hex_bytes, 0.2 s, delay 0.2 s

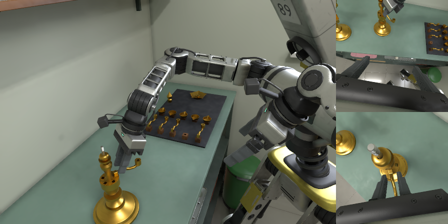R -160 486 504, -36 91 -21, -51 0 86, 25. L 149 338 410, -50 82 28, 50 0 87, 110. Base. Camera 665, -2 52 86, 100 3 0

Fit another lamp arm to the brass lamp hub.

6E396876F84F819760C4D800800800800800800000800800800
